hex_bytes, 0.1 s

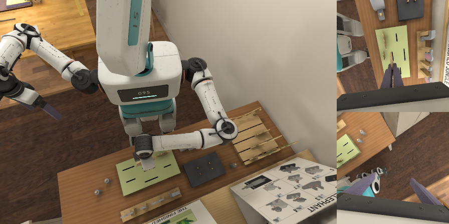R -520 688 336, 0 100 0, -94 0 34, 128. L -86 846 157, -7 100 -3, 37 0 -93, 5. Base. Camera 1008, 2 90 44, 100 -3 0

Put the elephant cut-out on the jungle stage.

8008008008008008000008208098ED80380481DFDE800800800
